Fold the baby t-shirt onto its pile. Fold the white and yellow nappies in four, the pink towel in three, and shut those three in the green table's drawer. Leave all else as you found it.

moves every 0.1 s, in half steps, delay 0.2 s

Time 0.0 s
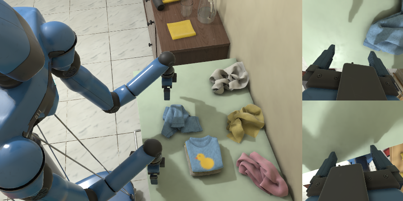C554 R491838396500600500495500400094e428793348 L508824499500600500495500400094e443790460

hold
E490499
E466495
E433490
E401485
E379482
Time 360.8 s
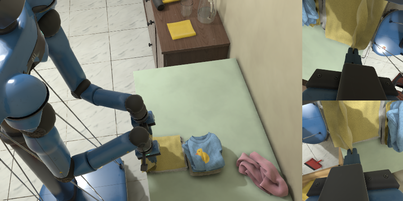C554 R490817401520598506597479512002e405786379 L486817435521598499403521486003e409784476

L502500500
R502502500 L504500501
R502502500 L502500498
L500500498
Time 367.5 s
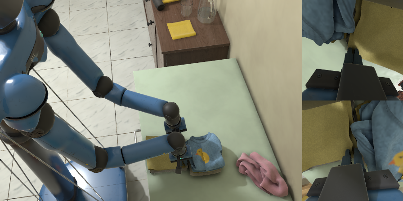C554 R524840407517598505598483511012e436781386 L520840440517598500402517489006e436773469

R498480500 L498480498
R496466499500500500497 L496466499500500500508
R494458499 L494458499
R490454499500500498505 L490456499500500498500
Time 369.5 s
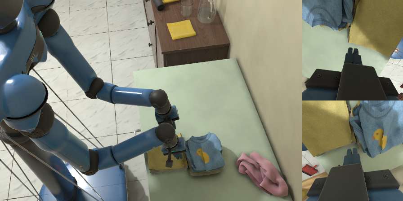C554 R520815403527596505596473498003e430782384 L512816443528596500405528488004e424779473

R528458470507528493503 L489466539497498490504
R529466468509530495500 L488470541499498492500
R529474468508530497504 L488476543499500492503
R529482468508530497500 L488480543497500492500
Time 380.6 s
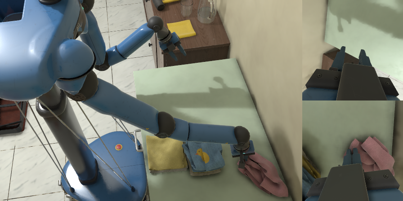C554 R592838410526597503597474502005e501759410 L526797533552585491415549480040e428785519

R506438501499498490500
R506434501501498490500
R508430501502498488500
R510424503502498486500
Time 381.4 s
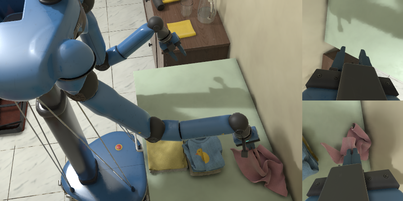C554 R596805411545589506589455505004e491768410 L526797533552585491415549480040e428785519

R509414511501496480500
R506416513500498482500
R504420517502498484500
R501420520502498484500
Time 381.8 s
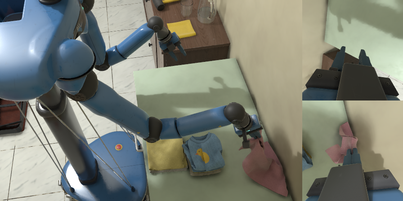C554 R597788413556583507582444507004e490768410 L526797533552585491415549480040e428785519

R500422530502498484500
R499424538504498484500
R498426544504498484500
R495428550506498487500
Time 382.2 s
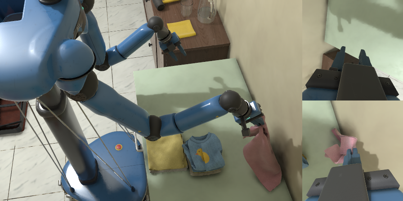C554 R598769420566575510574433507004e491767412 L526797533552585491415549480040e428785519

R495432554506500489500
R494434556506500489500
R494440556506500489500
R494446556503500490500
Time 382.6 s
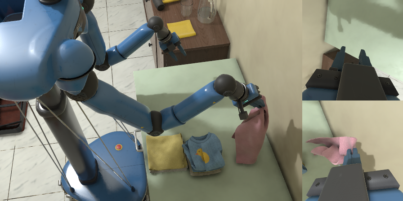C554 R597755430572569512569428505004e493766416 L526797533552585491415549480040e428785519

R494452558503500490500
R492456559503500492500
R489458563503500492500
R487458565503500492500
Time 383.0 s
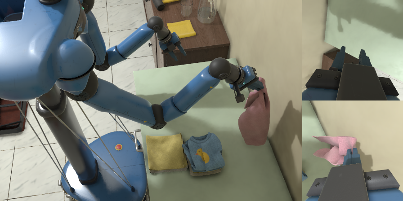C554 R595743444576563514563423502004e495763424 L526797533552585491415549480040e428785519

R487462567503500492500
R487464569503500494500
R484468571503500494500
R484474571503500494500
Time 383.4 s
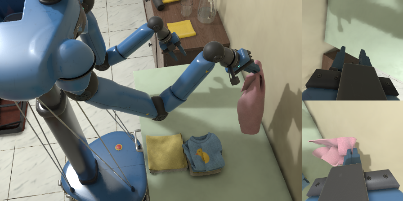C554 R593735457579559515560420501004e496761430 L526797533552585491415549480040e428785519

R485478569503500494500
R483482568503500496500
R481486566503500496500
R481488566503500496500
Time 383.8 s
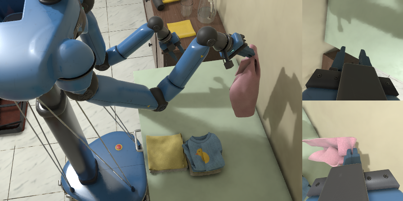C554 R589730475581556517557418499004e495758441 L526797533552585491415549480040e428785519

R479492568503500496500
R479492568505500497500
R479494566
R477494562502502498500
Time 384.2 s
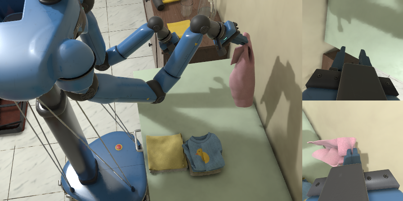C554 R585728488582554517555417497004e493756447 L526797533552585491415549480040e428785519

R481494554503502496500
R484494542
R491498523
hold
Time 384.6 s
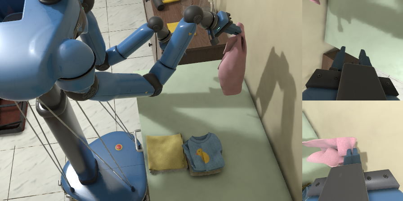C554 R581727500583553517554416495004e490754454 L526797533552585491415549480040e428785519

hold
R500498498
hold
hold
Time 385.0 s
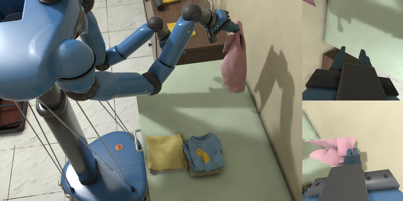C554 R580727502583553518554416495004e489754456 L526797533552585491415549480040e428785519

hold
hold
hold
hold
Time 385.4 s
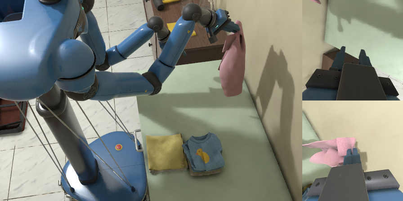C554 R580727502583553518554416495004e489754456 L526797533552585491415549480040e428785519

hold
hold
hold
hold
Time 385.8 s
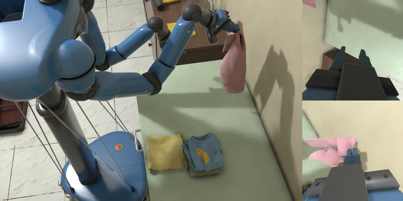C554 R580727502583553518554416495004e489754456 L526797533552585491415549480040e428785519

R503520505500500502500
R509540507497500504500
R513552510497500504500
R513554510497498506500
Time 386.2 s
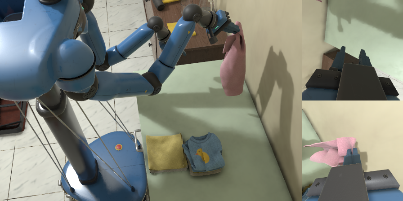C554 R581730503583554518555417496004e489754456 L526797533552585491415549480040e428785519

R509556509495498505500
R505552507497500506500
R496550501497500506500
R486546496497498506500
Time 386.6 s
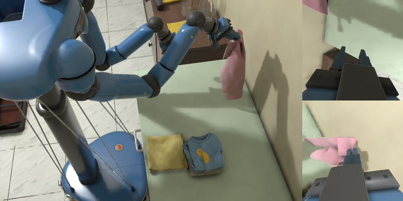C554 R584743505580558516559419499004e488757454 L526797533552585491415549480040e428785519

R475544493497498506500
R467542491497500506500
R463542491497500506500
R461544491497500506500
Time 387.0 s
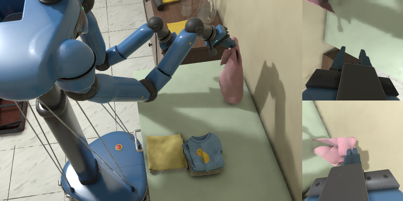C554 R580752504577561516562422501004e485760452 L526797533551585491415549480040e428785519

R457546488499500508500
R454548486499500510500
R448550483497498510500
R442550482497498510500
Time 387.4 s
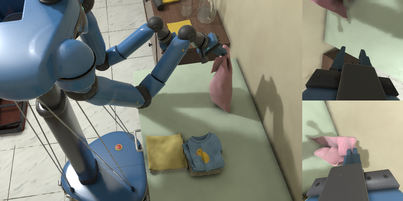C554 R571762502574565515566425502004e478766448 L526797533552585491415549480040e428785519

R438552479498500512500
R438552479496500512500
R438552477496500512500
R438550477496500512500
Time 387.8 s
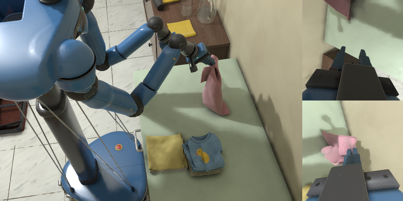C554 R556775497568572514572431504004e468775441 L526797533552585491415549480040e428785519

R438550479496498512500
R440550480496498512500
R440552478496500514500
R438552477496500514500
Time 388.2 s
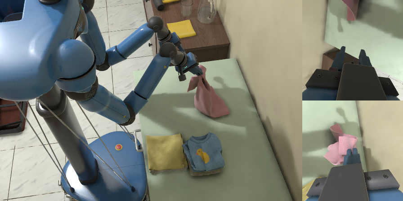C554 R543786492562577513577437506004e459780434 L526797533552585491415549480040e428785519

R440550478496498514500
R440552478496498514500
R440550478496500514500
R440548478496500514500
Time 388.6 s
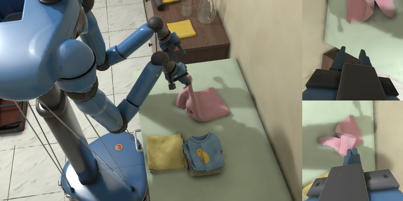C554 R531796488555583511582444508004e452782428 L526797533552585491415549480040e428785519

R440548478494500513500
R440548478494500513500
R440546478496500514500
R440546478496498514500
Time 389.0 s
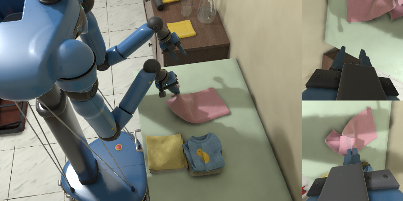C554 R518807483547588508587452510004e445785421 L526797533552585491415549480040e428785519

R442544478496500516500
R445544476496500516500
R444544478496500516500
R444542480496500514500
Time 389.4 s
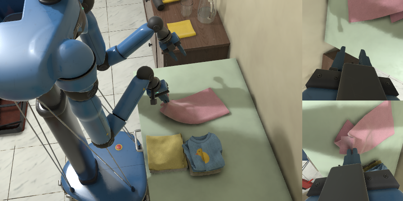C554 R505817478538592506592462511004e439785414 L526797533552585491415549480040e428785519

R446542481496500516500
R446544479498500518500
R448544479498500518500
R448542481498500518500
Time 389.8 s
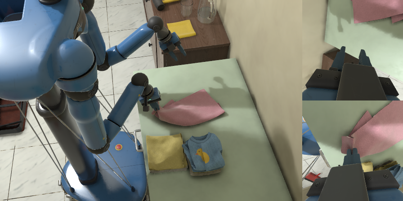C554 R492828473526597503596474512004e434785406 L526797533552585491415549480040e428785519

R454536484500500516500
R463530487500500512500
R479518493499500508500
R492504497
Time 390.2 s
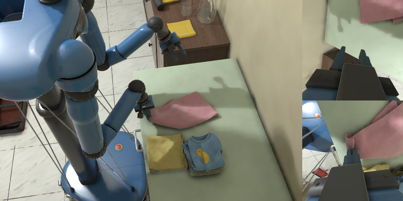C554 R483836470516599502598484512004e431785402 L526797533552585491415549480040e428785519

hold
hold
hold
hold
R500504500500500502510
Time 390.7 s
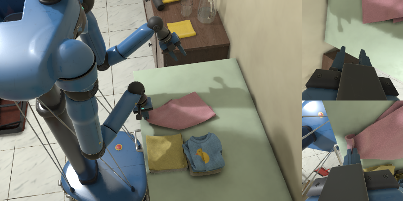C554 R481837469514599502598486512004e431785401 L526797533552585491415549480040e428785519

R500506500500500502526
R500506502500500502500
R500506502500500502535
R500504500500500502500
hold
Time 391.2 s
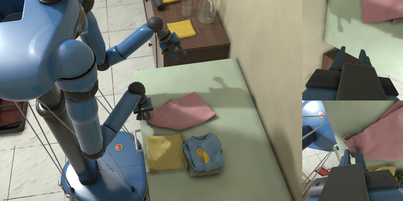C554 R481838469513599502598487512032e431785401 L526797533552585491415549480040e428785519

hold
R500496500
R502478500501504494500
R506460501504508486500
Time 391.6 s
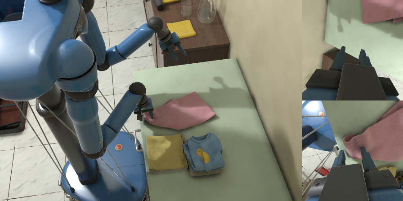C554 R481839469512599502598488512045e431785401 L526797533552585491415549480040e428785519

R510448501504512484500
R514444502504516486500
R521454507505520491500 L500498502
R529468512506522497500 L499498504
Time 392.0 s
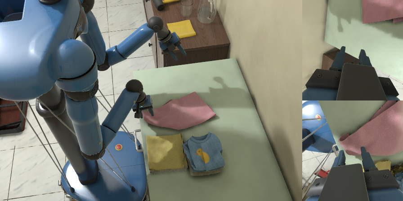C554 R483830470521598503598479505045e431785400 L526797533552585491415549480040e428785519

R537476521508526501500 L497498506
R547478527508528503497 L497496508498500500500
R558480534510530501500 L497494510
R564482537510532501500 L496494512498500500500
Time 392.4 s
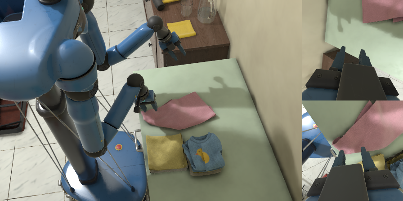C554 R490823473524597504596477486045e435785407 L526797533552585491415549480040e428785519

R567484539510534501500 L496494512498502500500
R567488541512534502500 L496494512498502500500
R565492541510532501500 L496494514498500500500
R563494539508530501500 L498494512
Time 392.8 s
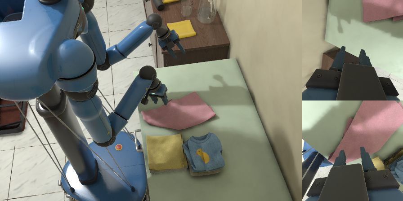C554 R504819481523597505590481461042e444785420 L525795536552585489415549479040e429785520

R560498536508530503500 L498494512498500500500
R558502534507528505497 L500494512
R556506536505526507500 L502494514498500500500
R557510538505526509500 L502494516
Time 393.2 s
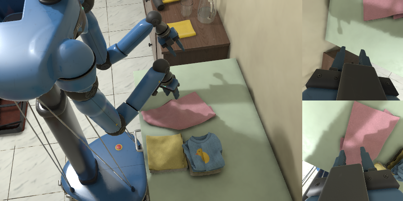C554 R518818490522597506579486440042e455782430 L525794539552585488415549479040e430785521

R557512538505526511500 L502496516498500500500
R556512536504526513500 L504496517498500500500
R552512533502526512500 L504496515498500500500
R548512533502526512500 L504494513498500500500
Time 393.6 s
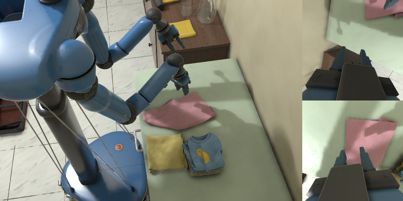C554 R529821497517598505567492427039e464777438 L525793542552584487415549478040e432785522

R543512528503526510500 L502494512
R535508523501524508500 L503496510498500500500
R520504513501514504500 L501498506
hold
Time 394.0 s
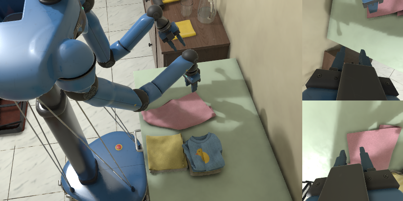C554 R541824505507600504550500413039e479766449 L526792545552584486416549477040e435785524

hold
R498498500
R498498500500500500500
hold
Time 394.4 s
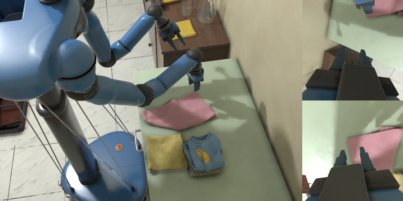C554 R542824506506600504546501411039e479765449 L526792546552584485416548477040e435785524

R500504500 L500504500
R500518500e500518500 L500518500e498518500
R500534500e500536500 L500534500e500536500
R500542500e500544500 L500542500e500544500
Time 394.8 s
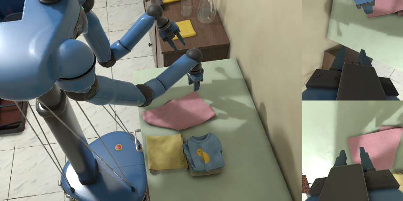C554 R542825506506600504546501411039e479765449 L526792546552584485416549477040e435785524

R502536500e500542500 L500536500e502542500
R500526500e500530500 L500526500e502530500
hold
hold
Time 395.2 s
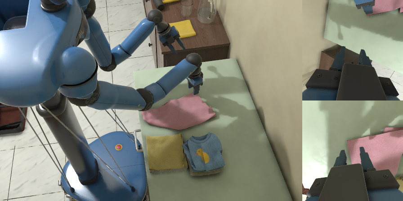C554 R542834506506600504546501411039e479775449 L526802546552584485416548477040e435795524

hold
hold
hold
R504514501495502503500
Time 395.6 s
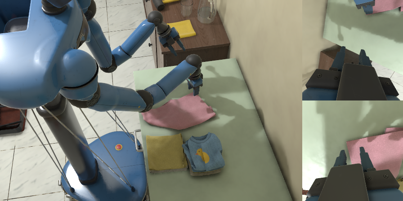C554 R542834506506600504546501411039e479775449 L526802546552584485416549477040e435794524

R506528503491502505500
R506532503491502507500
R506528503491502505500
R504516503494502503500
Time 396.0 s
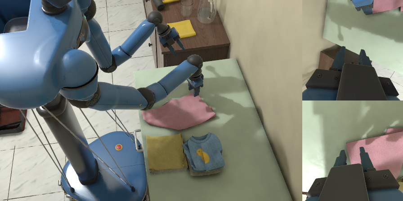C554 R543837506504600501545499411039e482772452 L526802546552584485416549477040e435794524

hold
hold
hold
R500506500
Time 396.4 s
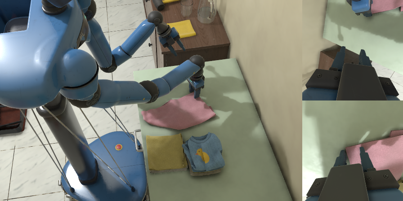C554 R544841506501600496544496410039e485767455 L526802546552584485416548477040e435794524

R500514500
R500512500
R500508500
hold
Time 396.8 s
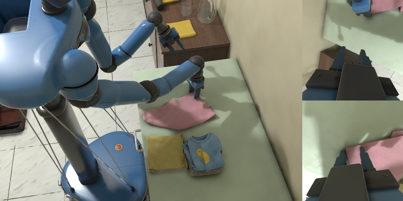C554 R544843506501600496544496410039e486767456 L526802546552584485416549477040e435794524

R498506498502500500497
R500506498502500500496
R501506496500500500490
R501506494
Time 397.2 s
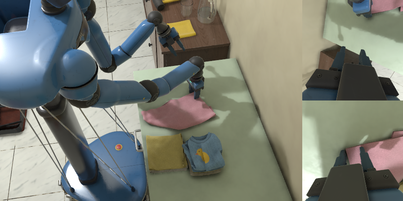C554 R544843506502600497544497410039e486767456 L526802546552584485416549477040e435794524

R501506494500500502492
R501506492
R501506492500500500490
R504506488500500500490
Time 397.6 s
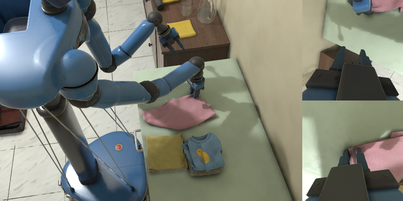C554 R544843506502600496544496410021e486767455 L526802546552584485416549477040e435794524

R503506490502500502495
R504506488
R502508488500500500500
R501508490
